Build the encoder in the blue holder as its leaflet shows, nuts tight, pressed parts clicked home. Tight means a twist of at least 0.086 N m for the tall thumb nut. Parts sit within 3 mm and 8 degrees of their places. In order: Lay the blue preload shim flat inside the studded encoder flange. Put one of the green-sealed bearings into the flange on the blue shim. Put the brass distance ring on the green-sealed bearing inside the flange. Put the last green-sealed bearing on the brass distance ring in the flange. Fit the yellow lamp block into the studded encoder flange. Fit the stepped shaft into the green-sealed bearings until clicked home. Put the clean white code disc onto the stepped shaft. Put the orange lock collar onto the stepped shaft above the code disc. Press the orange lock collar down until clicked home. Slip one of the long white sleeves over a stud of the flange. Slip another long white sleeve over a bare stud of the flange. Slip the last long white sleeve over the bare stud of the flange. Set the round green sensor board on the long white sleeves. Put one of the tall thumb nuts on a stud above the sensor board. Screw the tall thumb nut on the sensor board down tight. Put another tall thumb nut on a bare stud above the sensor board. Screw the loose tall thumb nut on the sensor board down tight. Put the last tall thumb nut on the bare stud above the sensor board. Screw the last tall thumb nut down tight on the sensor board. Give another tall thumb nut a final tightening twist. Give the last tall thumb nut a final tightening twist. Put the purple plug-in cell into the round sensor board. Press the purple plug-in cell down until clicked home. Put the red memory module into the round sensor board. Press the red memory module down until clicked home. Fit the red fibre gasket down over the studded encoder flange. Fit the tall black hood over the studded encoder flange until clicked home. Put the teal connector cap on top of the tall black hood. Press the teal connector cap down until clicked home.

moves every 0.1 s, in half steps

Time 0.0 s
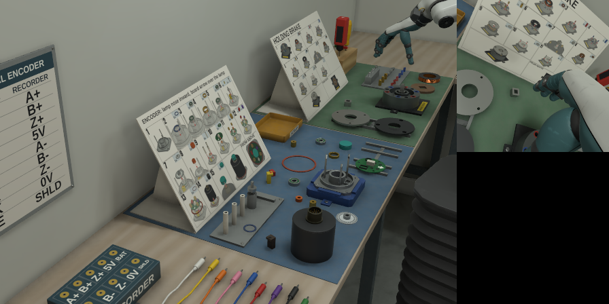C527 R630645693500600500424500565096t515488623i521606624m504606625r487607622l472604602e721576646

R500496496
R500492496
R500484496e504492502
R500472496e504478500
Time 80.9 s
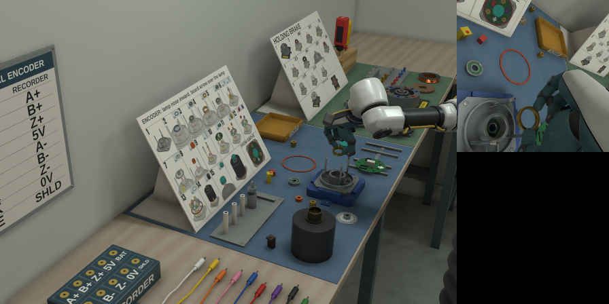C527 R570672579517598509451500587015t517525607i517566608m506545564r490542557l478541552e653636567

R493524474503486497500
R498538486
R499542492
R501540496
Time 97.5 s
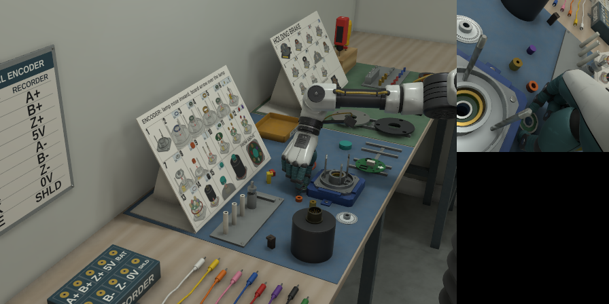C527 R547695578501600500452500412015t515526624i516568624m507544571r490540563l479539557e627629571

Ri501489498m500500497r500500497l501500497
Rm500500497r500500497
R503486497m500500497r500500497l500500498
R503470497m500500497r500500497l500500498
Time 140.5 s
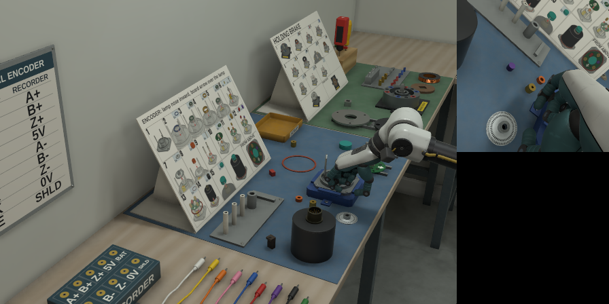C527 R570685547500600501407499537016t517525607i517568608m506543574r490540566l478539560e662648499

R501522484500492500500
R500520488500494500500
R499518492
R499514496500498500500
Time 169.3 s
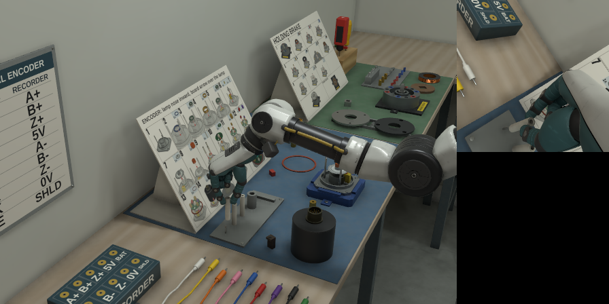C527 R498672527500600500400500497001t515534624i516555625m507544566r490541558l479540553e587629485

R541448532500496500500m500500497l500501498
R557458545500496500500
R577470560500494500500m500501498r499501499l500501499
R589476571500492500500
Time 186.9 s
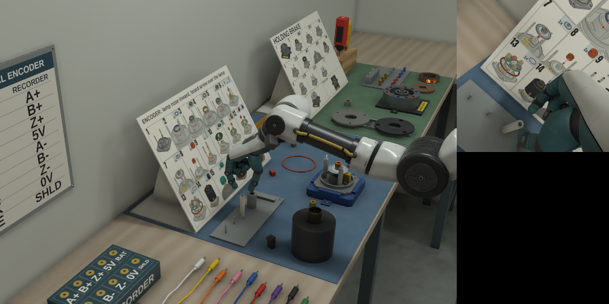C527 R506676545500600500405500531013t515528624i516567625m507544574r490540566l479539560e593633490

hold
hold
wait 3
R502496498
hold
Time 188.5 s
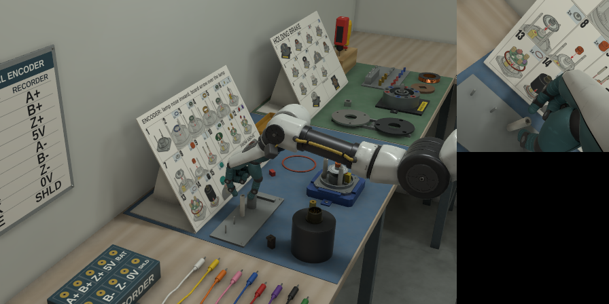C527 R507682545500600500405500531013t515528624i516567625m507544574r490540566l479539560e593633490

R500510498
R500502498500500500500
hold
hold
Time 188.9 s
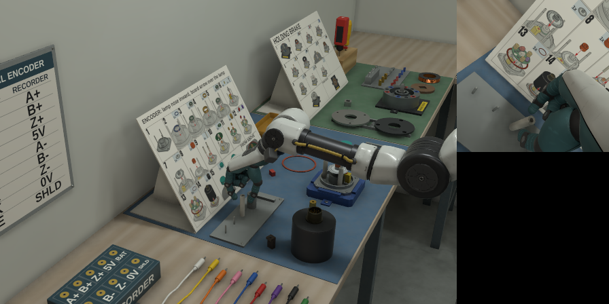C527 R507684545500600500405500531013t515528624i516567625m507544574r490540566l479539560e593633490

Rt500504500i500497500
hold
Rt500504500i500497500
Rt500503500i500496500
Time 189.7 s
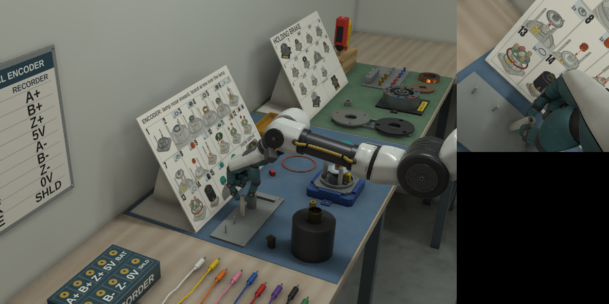C527 R507684545500600500405500531002t515535624i516560625m507544574r490540566l479539560e593633490

Rt499501500
Rt501504499i501497499m500500499l500500499
Rt501508497i501493497m500500497r500500497l500500498
Rl501500497
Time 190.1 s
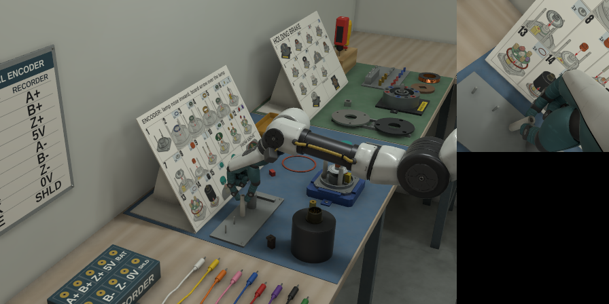C527 R507684545500600500405500531000t515536624i516558625m507544573r490540564l479539558e593633490

Rt501508498i501492498m500500497r500500497
Rm500500497r500500497l501501497
R501488496m500500497
R501472496m500500497r500500497l500500498
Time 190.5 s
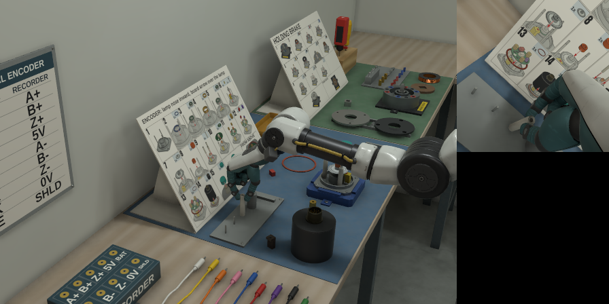C527 R507682545500600500405500531000t516536624i516558625m507544569r490540561l479540555e593633490

R502456498m500500497r500500497l500500498
R504446499
R513446504500502500500m500500497r500501498l500501498
R528454511500506500500
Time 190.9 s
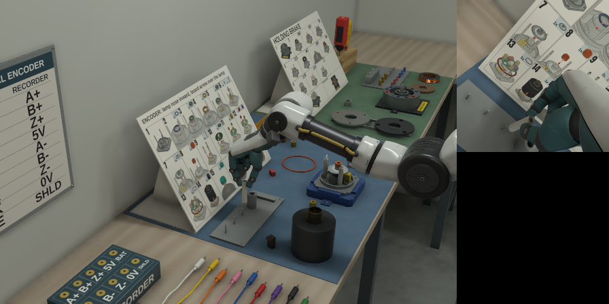C527 R508673546500600500405500532000t516536624i516558625m507544566r490541558l479540553e594633491

R549464523500510500500m500500497r499501498
R573470533500516500500
R596472545500520500500m500501498r500501499l500501499
R614470555500524498500
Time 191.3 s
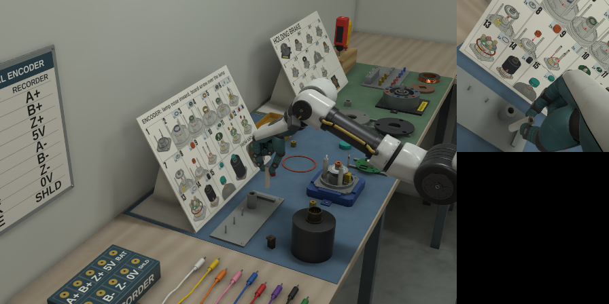C527 R524667554500600500410499544000t516536624i516558625m507545563r490542556l478541552e604639494

R621466562500526498500
R623466562500526500500r499501499l500501499
R625468561498526500500
R625468561498528500500
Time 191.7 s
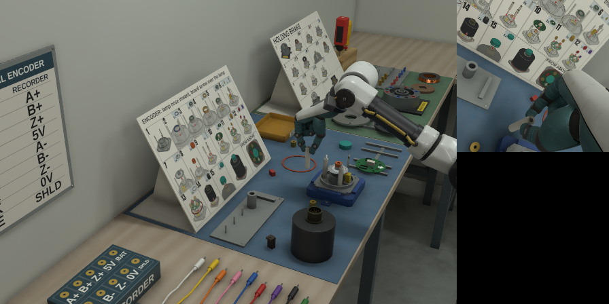C527 R550661567500600500420500560000t516536624i516558625m507545563r490543556l478542551e626643506

R618468557500526500500
R610468554500524500500
R592474545500520498500
R569482533500514498500
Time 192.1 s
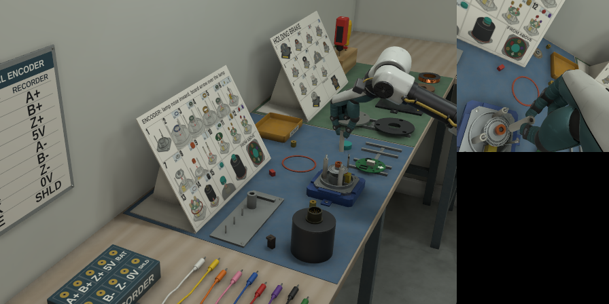C527 R572656579500600500431500572000t516536624i516558625m507545563r489543556l478542550e651635520

R545496520500510500500
R525510510
R509514504
R502508500
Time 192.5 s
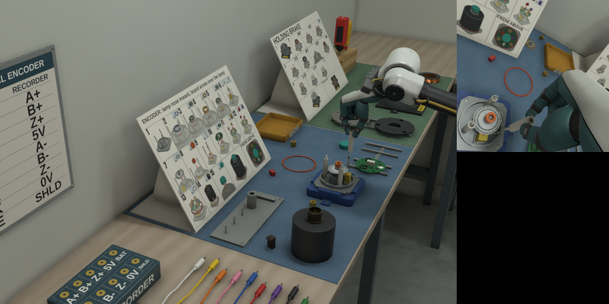C527 R577658581500600500433500574000t516536624i516558625m507545563r489543556l478542550e660630522

hold
hold
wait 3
R496496497
hold
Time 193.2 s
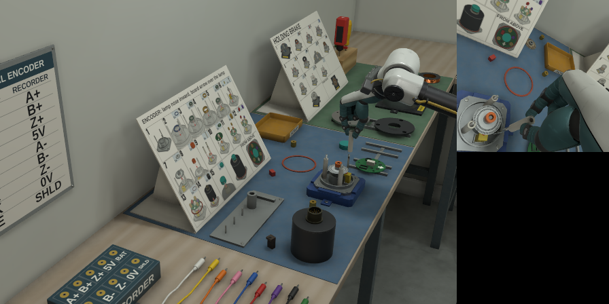C527 R576658581500600500433500574000t516536624i516558625m507545563r489543556l478542550e660630522

hold
hold
R500502498502502502500
R502508498503502505500
R502510498
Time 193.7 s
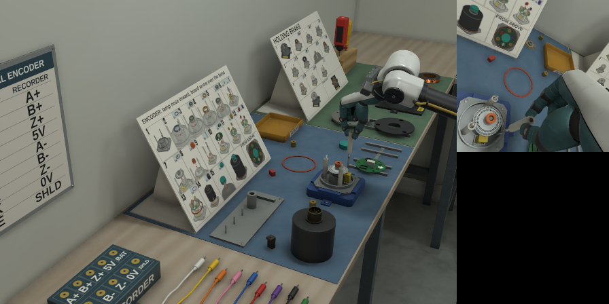C527 R576659581498600501434498575000t516536624i516558625m507545563r489543556l478542550e661631522

R502508498
R500508498
R498512498
R498524498
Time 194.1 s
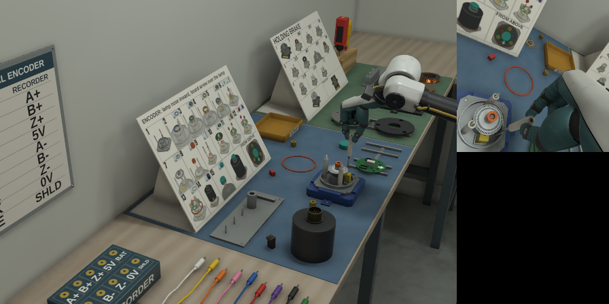C527 R577661581498600501434498575000t516536624i516558625m507545563r489543556l478542550e661631521

R499536496
R500542498
R500542498
R500540498
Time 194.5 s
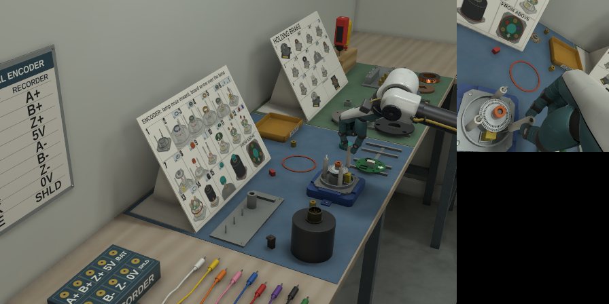C527 R577670581498600501434498575000t516536624i516558625m507545563r489543556l478542550e660635517

R500540498
R500530498
R500520498
R500508498
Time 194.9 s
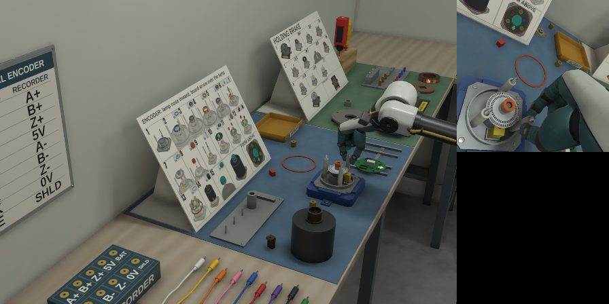C527 R577677581498600501434498575000t516536624i516558625m507545563r489543556l478542550e658638514

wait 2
Rt500506498i501494498
Rt500502499i500498499
Rt500499500i500501500
Rt500497500i500503500
Rt500495500i499505500
Rt499491500i499509500m500498503r500499504l501498504
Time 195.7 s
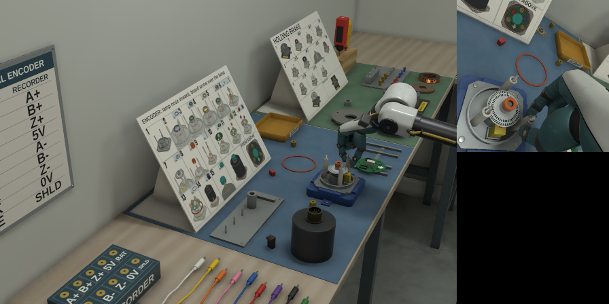C527 R577678581498600501434498575005t516533624i516561625m507545563r489543556l478542550e658639514

Rt499493500i499506500m500499503l500499503
Ri500503500m500499507r500498507l501498506
R498494498t500499500m500500504r500499504l500499502
R498480498r500500502l500500502
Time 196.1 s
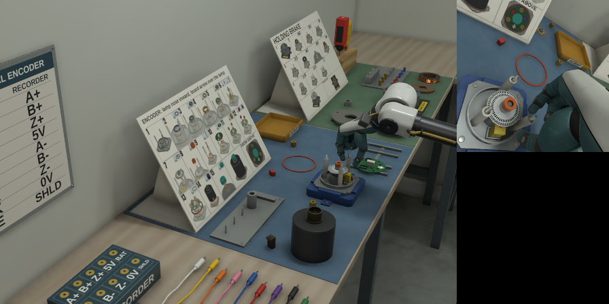C527 R577678581498600501434498575014t515526624i515567625m507544569r490540562l478540556e658639514

R500464498m499500502r500500502l500500502
R504454503500498500500r500499503
R509458508500496500500m500500502
R517474519500492500500m500500502r500500502l501500501
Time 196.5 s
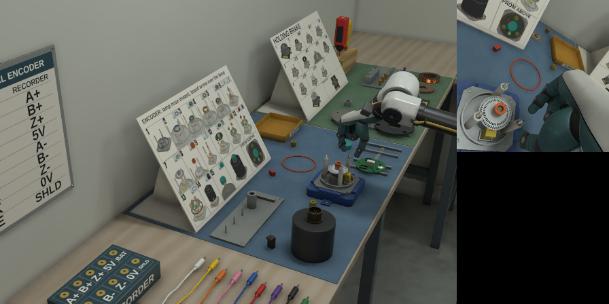C527 R578670582498600501433497574014t515526624i515567625m506543570r490540565l478540558e661634518

R527496531500488500500m500500502l501500501
R542516548498482498500m500500502
R554528562498476498500m500500502l500500501
R564534574498472498500m500500502
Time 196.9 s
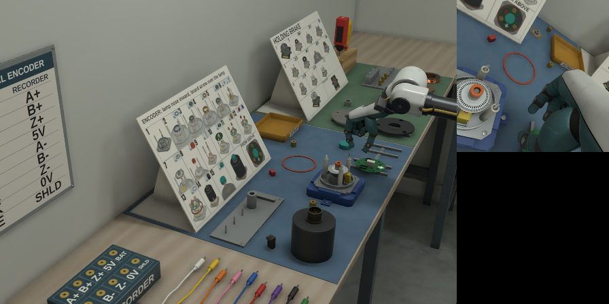C527 R584672590499600500426499567014t515526624i515567625m506543572r490540566l479540559e666626524

R566536575500470498500
R556532565500474498500
R541528546500480500500
R524526527500488500500
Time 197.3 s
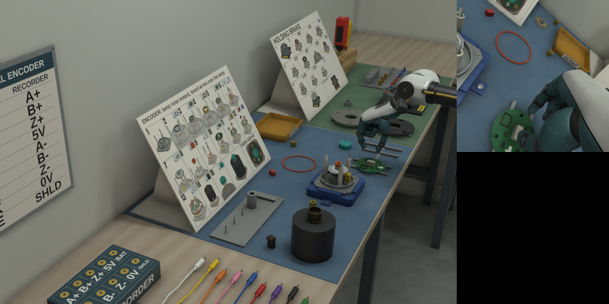C527 R597680606500600499414500550014t515526624i515567625m506543574r490540566l478540559e663622528

R510524510502494498500
R502516500
hold
hold
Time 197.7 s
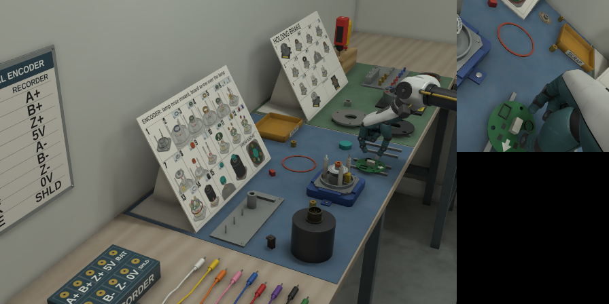C527 R599684608500600500412500548014t515526624i515567625m506543574r490540566l478540559e659623528

hold
R501496496
Rt500495500i500505500
R501502496
R501508496
R501514496500498500500
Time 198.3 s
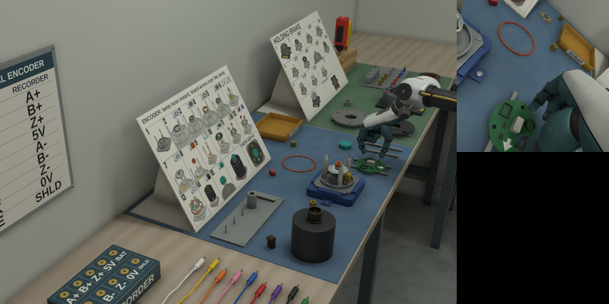C527 R599686608500600500412500548021t515522624i515572625m506543574r490540566l478540559e659623528

R501518496
R499520496
R499518496
R499514496
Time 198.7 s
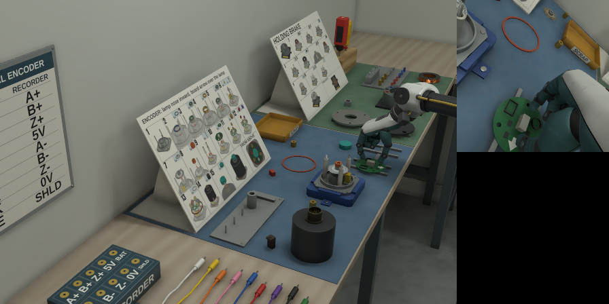C527 R599690608500600500412500547021t515522624i515572625m506543574r490540566l478540559e656625527

R501510496
R500504498
R500502498
hold
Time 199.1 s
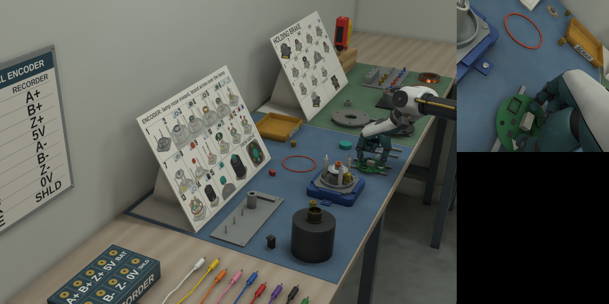C527 R599693608500600500412500547021t515522624i515572625m506543574r490540566l478540559e654626527

hold
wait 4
R501496494i499501500
hold
hold
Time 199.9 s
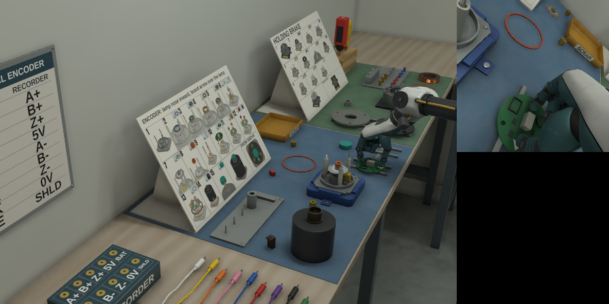C527 R599693607500600500412500547022t515521624i515573625m506543574r490540566l478540559e655626527

R500496498
hold
Rt500512500i501488500
R498498498
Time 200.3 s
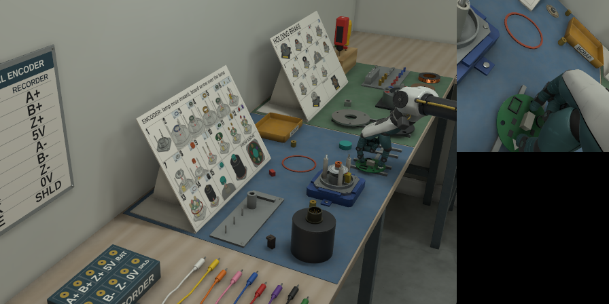C527 R599693607500600500412500547019t515524624i515571626m506543574r490540566l478540559e655626527

Rt500503500i501495500
R500498498t501505498i501494498m500500499r500500499l501500499
Rt501510497i501491497m500500497r500500497l501500498
Rt501512497i501489497l501500497
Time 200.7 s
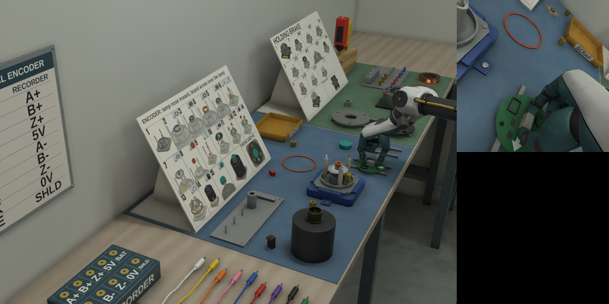C527 R599693608500600500412500547009t515530624i516563625m506543574r490540565l479540559e654626527

Rm500500497r500500497
Rm500500497r500500497l501500498
Rm500500497l500500498
Rm500500497r500500497l500500498
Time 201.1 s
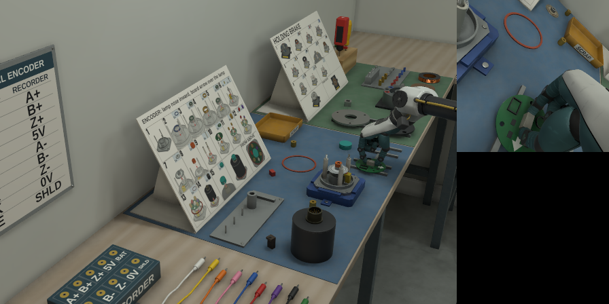C527 R599693608500600500412500547008t515530624i515563625m507543569r490540561l479540555e654626527

R499488496
R499470494m500500497r500501497l500501498
R492450488
R480436476m500500497r500501498l500501498
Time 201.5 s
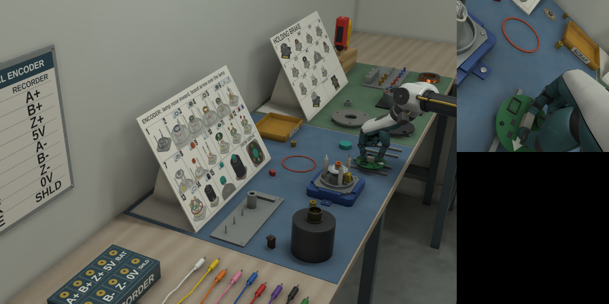C527 R598688607500600500412500547008t515531624i515563625m507544566r490541558l478541553e658624527

R465428459
R451418445500500502500m500501498r500501498l500501498
R439418434
R432426427
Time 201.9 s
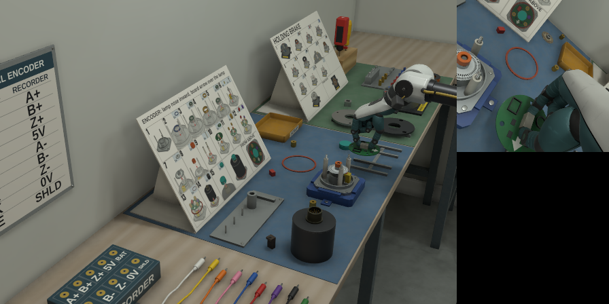C527 R590675599500600500412500547008t515531624i515563625m507544564r490541557l478541551e666621528

R429440422m500501499r500502499
R427462422
R435482432
R447492446
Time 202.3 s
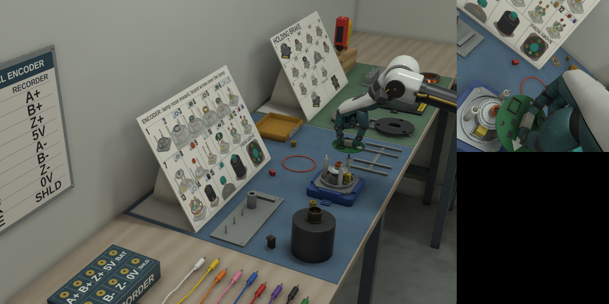C527 R574664582500600500412500547009t515531624i515563625m507545562r490543555l478542551e660628524

R466502463
R481514478
R492516488
hold
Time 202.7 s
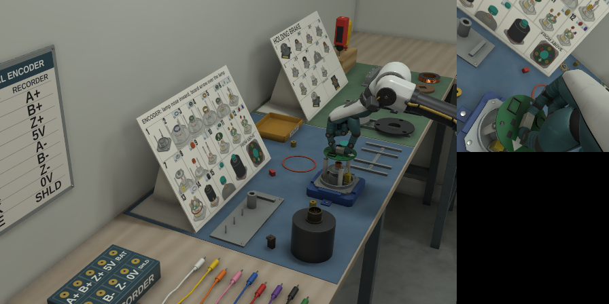C527 R569667577500600500412500547009t515531624i515563625m507545562r490543555l478542551e655634520

R500500498
R500498498
hold
hold
R498500498498500502500
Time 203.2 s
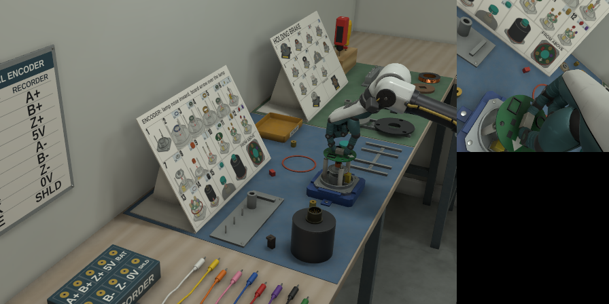C527 R569667577500600500412500547009t515531624i515563625m507545562r490543555l478542551e655634520

R498506498497498504500
R500508500
R500508498
R501506496
